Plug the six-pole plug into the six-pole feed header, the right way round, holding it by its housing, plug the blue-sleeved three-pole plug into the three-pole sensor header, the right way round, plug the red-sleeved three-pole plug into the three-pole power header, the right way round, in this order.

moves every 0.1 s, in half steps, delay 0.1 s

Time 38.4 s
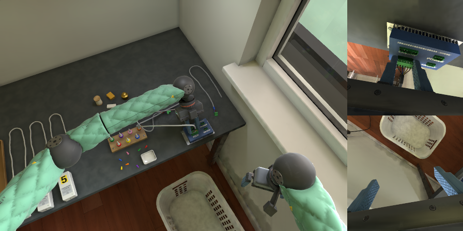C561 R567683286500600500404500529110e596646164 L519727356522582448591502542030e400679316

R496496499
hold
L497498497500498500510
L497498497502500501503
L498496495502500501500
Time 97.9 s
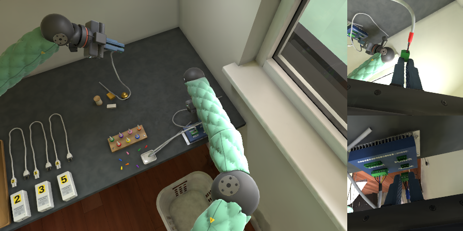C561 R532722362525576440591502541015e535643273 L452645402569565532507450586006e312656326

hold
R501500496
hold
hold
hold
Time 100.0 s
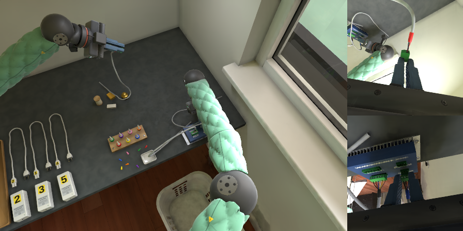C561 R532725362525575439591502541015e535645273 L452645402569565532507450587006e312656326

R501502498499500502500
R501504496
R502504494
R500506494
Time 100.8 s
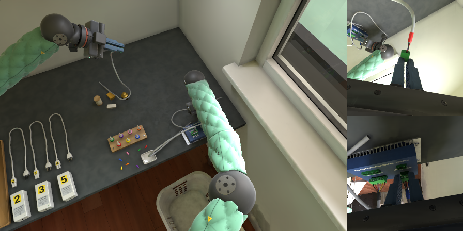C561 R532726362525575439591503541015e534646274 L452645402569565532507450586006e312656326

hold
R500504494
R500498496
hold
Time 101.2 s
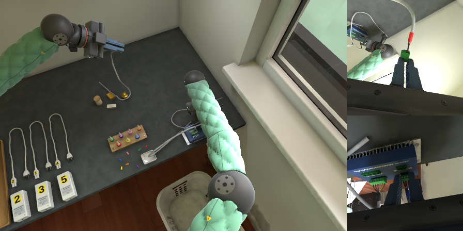C561 R532727362525575439591503541015e534647274 L452646402569565532507450587006e312656326

hold
hold
hold
hold
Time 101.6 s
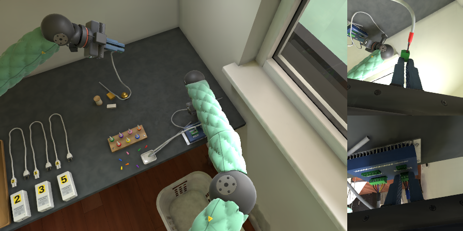C561 R532727362525575439591503541015e534646274 L452645402569565532507450587006e312656326

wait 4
R500498496500500500510
R500498496500500500504
hold
hold
R501496498
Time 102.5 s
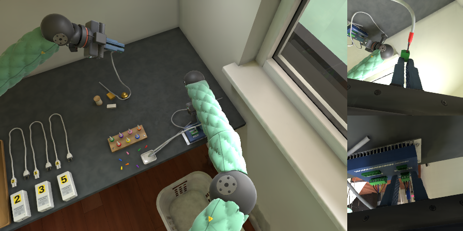C561 R532727362525575439591503541025e534646274 L452645402569565532507450587006e312656326

hold
hold
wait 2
R504490491501498498500
R506482485501498496500
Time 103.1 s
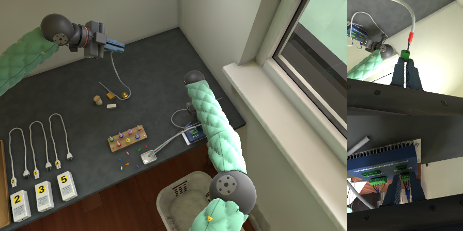C561 R532727362525575439591503541019e534646274 L452645402569565532507450587006e312656326

R506478483
R506480485503500497500
R505486491
R502492494501500498500
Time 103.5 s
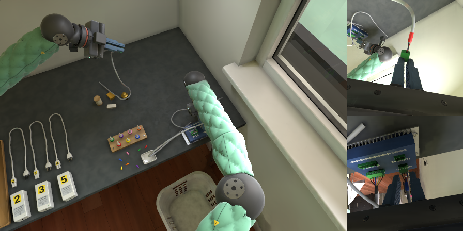C561 R534723359527576441591500542019e538643271 L452645402569565532507450586006e312656326

hold
hold
R499498497500500500493
hold
hold
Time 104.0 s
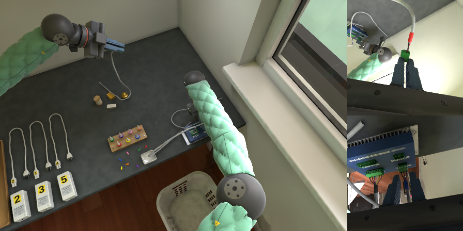C561 R534723359528575441591500542019e538642271 L452646402569565532507450587006e312656326

hold
hold
hold
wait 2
R501496498
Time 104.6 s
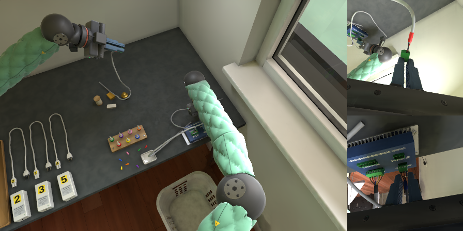C561 R534723359528575441591500542012e538642271 L452645402569565532507450587006e312656326

hold
R499496497
hold
hold
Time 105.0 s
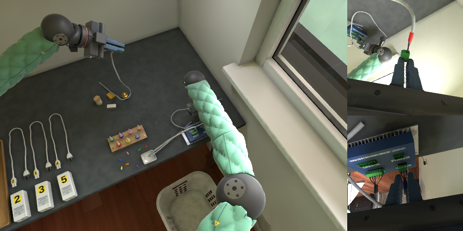C561 R534723359528575441591500542012e538642271 L452645402569565532507450587006e312656326

hold
hold
R501500498
R501504496
R502510494
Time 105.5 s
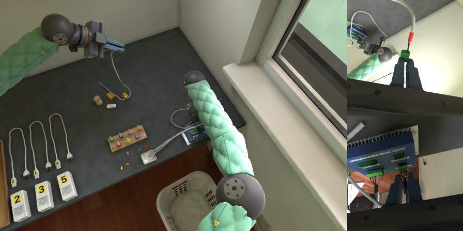C561 R534723359528575441591500542012e538642271 L452645402569565532507450586006e312656326

R503510493
R501514492
R503520493
R503524493
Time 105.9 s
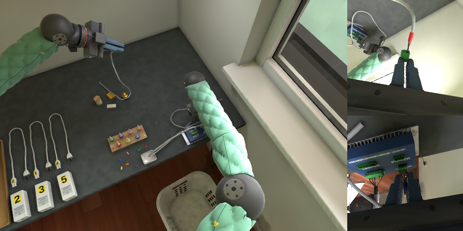C561 R534724359528575441591499542012e538643271 L452645402569565532507450586006e312656326

R503526493
R501516492
R500508494
R500500496
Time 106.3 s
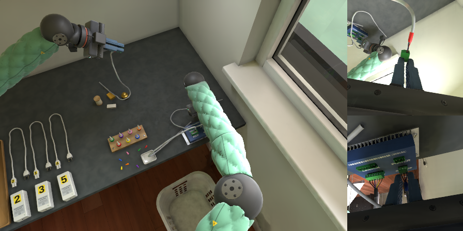C561 R534725359528575440591499542012e537644272 L452645402569565532507450587006e312656326

R499494497
R499492497
hold
hold
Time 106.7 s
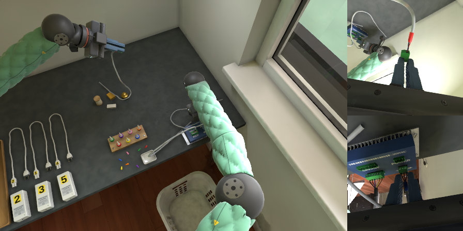C561 R534724359528575440591500542012e538644271 L452646403569565532507450587006e312656326

hold
hold
hold
hold
R494480510500500500514 L511508487517514517500
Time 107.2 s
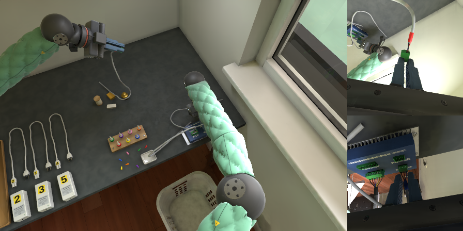C561 R534724359528575441591500542012e538643271 L452645402569565532507450587006e312656326

R487462523500500500516 L522520476534530534500
R484442530 L527526470543538544500
R487436527 L523524474543536544500
R487422529502496507500 L523524473542536546500
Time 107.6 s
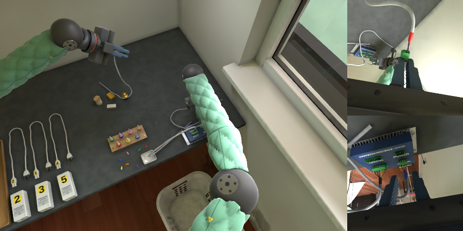C561 R531716364528575440591500542028e534641274 L456650398559573535536437569006e315652327

R488416530504494512500e452486524 L525524473542538546500e539470504
R494410528505490519500e456478520 L523524474541538544500
R494406528508488524500e458478520 L522524476543538544500
R493404525509486527500e461480517 L520526476543536544500
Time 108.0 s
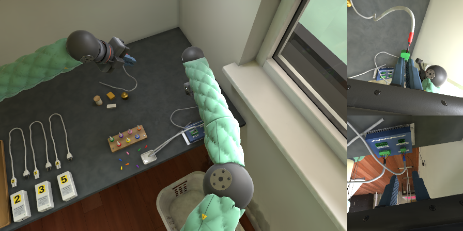C561 R529699371523580444588508547028e529634276 L461656394546578543571439534006e320645327

R488406521509486527503e461480517 L522524476543536544500
R483406515509486527500e462476515 L521522478541536544500
R478404513510486530505e462476515 L521522480541538544500
R473406509509486531500e463480513 L519522479541538544500
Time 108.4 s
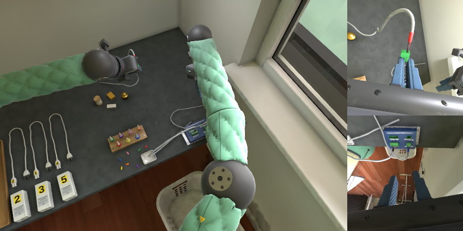C561 R527680376512587451580521557033e527624275 L465662390535575556592460497006e324639328

R469404507509486531503e460480515 L521522480543538544500
R464410505509484531500e457482516 L521520480543536544500
R453414505511484532500e456484520 L520522482543536544500
R440428507511484532500 L519518484541536544500
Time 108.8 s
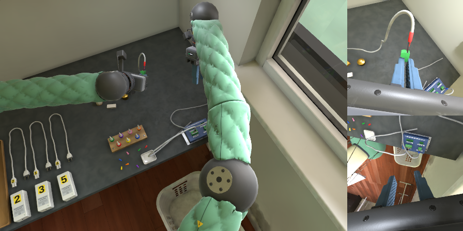C561 R520661378496591458566534567036e525614273 L469667386529565570593497464006e328633327

R425442510510484534500 L520516482541538544500
R414456512510484536500 L522518483543538544500e524478499
R411470513510484534500 L521518485543538544500
R418488511508486529500 L521516485541538544500
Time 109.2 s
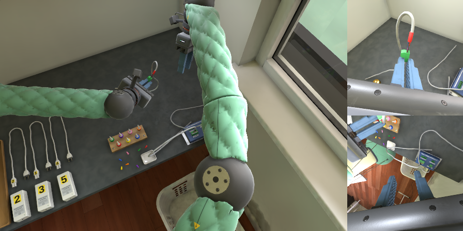C561 R504650381479591464549542576036e522611273 L474671383530552580575539446006e331628327

R427504511506488524500 L520514482538534540500
R440522511505492519500 L513508488525522525500
R449532510505494515500
R463538503503496510500 L499498497
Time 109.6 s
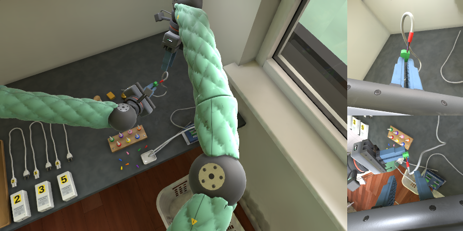C561 R490652384467588466535545582036e520614276 L477674381536541584552566445006e334623326

R469536497502498505500 L499496497500500500500
R481530488e489524513
R484528485
R492516488
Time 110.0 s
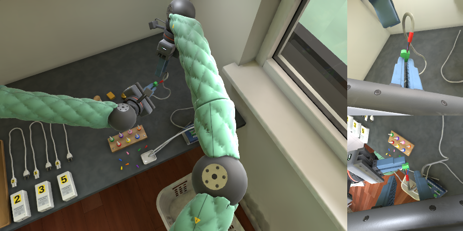C561 R485660384465587466533545583036e521618276 L477674381536541584552566445006e334623326

hold
hold
hold
L499496497
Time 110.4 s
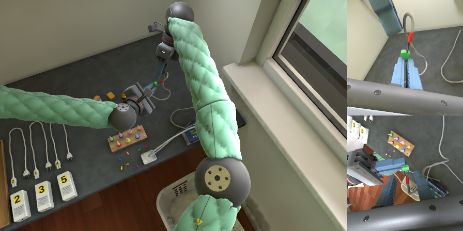C561 R484662384465587466533545583036e523618275 L477674381536541584552566445006e334623326

hold
R500496496
L498498499
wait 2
L499496497
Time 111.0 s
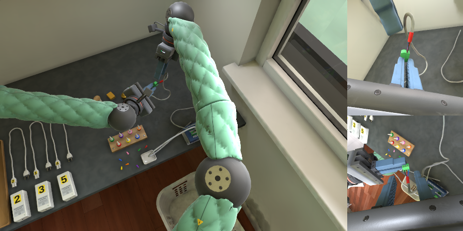C561 R484661383465587466533545583036e523618275 L477674381536541584552566445006e334623326

hold
R497504492502500501493
R494514489504502501500
R492522488504504501488
R492524488504502501500
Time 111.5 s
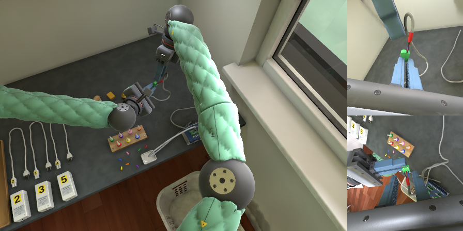C561 R483664382464588468533544583024e525618274 L477674381536541584552566445006e334623326

R489522489504502501500
R491518490
R492514493
R492512493
